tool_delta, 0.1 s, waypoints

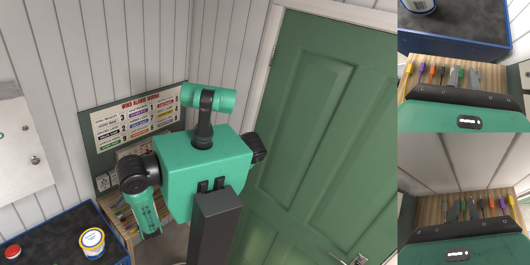R 75 1266 1358, 48 74 47, 72 -3 -69, 22. L -365 1263 959, -53 74 -41, -64 -3 77, 22. Base. Camera 1342, 5 59 81, 100 -9 0

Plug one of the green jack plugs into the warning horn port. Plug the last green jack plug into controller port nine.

R485495521498500504500 L483499525507501497500 B499500500
